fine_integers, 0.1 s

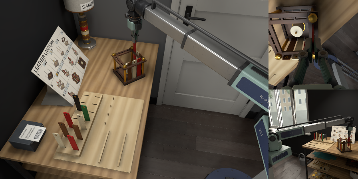R 787 -568 226, -1 0 -100, -73 -68 0, 3. Base. Camera 604 458 917, 12 -66 -74, -98 -19 1
78698,-56812,22606,28783,-12556,-116,279,0,0,0

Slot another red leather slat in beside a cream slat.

78695,-56810,17133,28781,-12555,-95,0,-3,0,1
